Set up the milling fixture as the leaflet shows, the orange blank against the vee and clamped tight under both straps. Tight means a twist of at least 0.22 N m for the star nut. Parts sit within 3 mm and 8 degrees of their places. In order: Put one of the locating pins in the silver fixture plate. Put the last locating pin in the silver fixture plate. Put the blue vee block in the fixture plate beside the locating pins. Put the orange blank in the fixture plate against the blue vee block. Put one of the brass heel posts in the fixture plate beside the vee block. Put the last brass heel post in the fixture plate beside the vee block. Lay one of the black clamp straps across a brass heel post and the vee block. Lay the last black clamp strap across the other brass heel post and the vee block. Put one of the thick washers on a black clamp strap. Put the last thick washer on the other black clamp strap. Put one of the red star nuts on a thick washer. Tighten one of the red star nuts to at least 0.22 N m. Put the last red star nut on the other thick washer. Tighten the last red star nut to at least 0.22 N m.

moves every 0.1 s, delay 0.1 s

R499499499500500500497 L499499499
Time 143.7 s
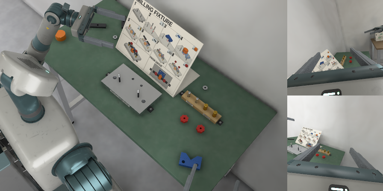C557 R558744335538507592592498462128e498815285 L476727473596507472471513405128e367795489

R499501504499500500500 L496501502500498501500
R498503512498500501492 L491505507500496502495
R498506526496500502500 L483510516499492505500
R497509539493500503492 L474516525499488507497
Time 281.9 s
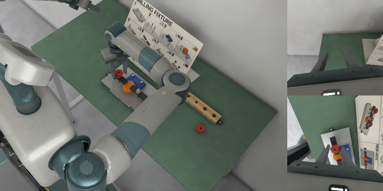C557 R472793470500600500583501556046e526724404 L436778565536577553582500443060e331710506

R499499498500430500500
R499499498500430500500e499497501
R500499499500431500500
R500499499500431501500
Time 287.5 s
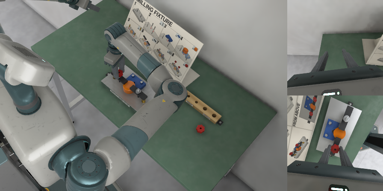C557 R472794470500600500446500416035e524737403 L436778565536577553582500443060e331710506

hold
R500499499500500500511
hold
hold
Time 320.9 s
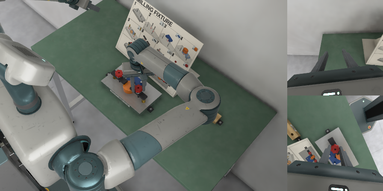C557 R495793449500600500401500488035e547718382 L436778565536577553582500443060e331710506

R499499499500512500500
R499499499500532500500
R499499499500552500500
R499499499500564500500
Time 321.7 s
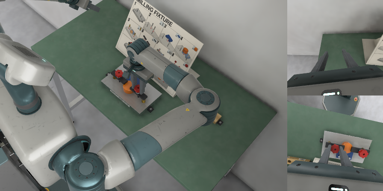C557 R495793449500600500438500579035e547720382 L436778565536577553582500443060e331710506

R500499499500570500500
R500499499500570500500
R500499499500570500500
R500499498500570500500
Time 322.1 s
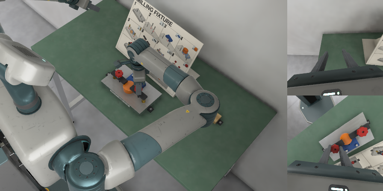C557 R495793449500600500512500599035e547723382 L436778565536577553582500443060e331710506

R500499498500570500500
R500499498500570500500
R499499498500569500500
R499499498500569500500
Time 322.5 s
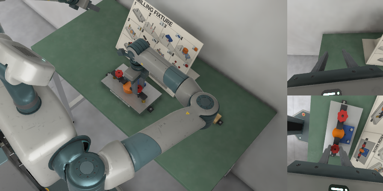C557 R495793449500600500578500563035e547726381 L436778565536577553582500443060e331710506

R499499498500570500500
R499499498500570500500
R499499498500570500500e498507501
R499499498500570500500
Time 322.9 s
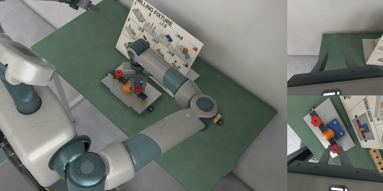C557 R495793449500600500600500490035e547728381 L436778565536577553582500443060e331710506

R499499498500570500500
R499499498500570500500
R499499498500569500500
R499499498500569500500
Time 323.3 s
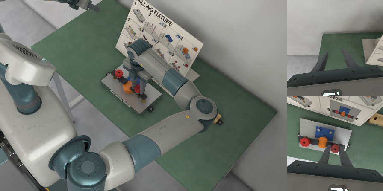C557 R495793449500600500564500423035e546731381 L436778565536577553582500443060e331710506

R499499498500570500500
R499499498500570500500
R499499498500570500500
R499499498500570500500
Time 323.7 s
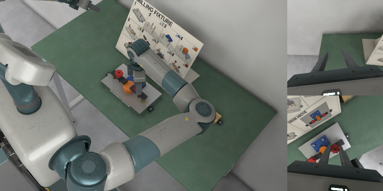C557 R495793449500600500492500400035e545735381 L436778565536577553582500443060e331710506

R499499498500558500500
R499499498500537500500
hold
R499499499500506500500
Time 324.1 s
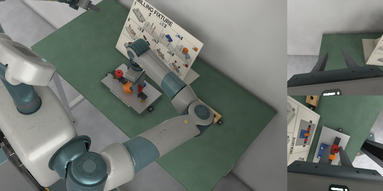C557 R495793449500600500444500417035e545738381 L436778565536577553582500443060e331710506

hold
hold
hold
R499499498500500500511
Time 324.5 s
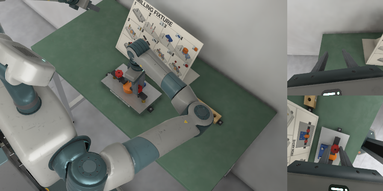C557 R495793449500600500443500418035e544738381 L436778565536577553582500443060e331710506

hold
hold
hold
R501499499500496500500
R500499499500478500500
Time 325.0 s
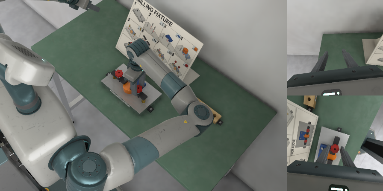C557 R494793448500600500443500418046e544738381 L436778565536577553582500443060e331710506

R500499499500457500500
R500499499500441500500
R500499499500433500500
R500499498500431500500
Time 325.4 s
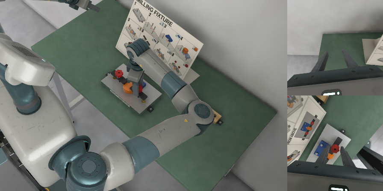C557 R494793449500600500485500401046e545735381 L436778565536577553582500443060e331710506

R500499498500430501500
R500499499500430501500
R500499499500430500500
R500499499500431500500
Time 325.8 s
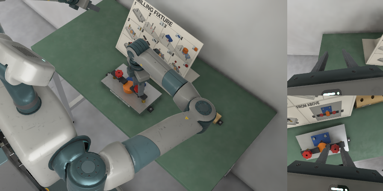C557 R495793449500600500558500419046e546731381 L436778565536577553582500443060e331710506

R500498498501431500500
R500499498500431501500
R500499498500430501500
R500499499500430500500
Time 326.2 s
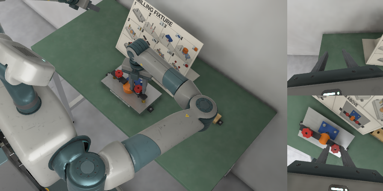C557 R495793449500600500598500482046e547728381 L436778565536577553582500443060e331710506

R500499499500430500500
R499499499500430500500
R500499498500430500500
R500499499500430500500
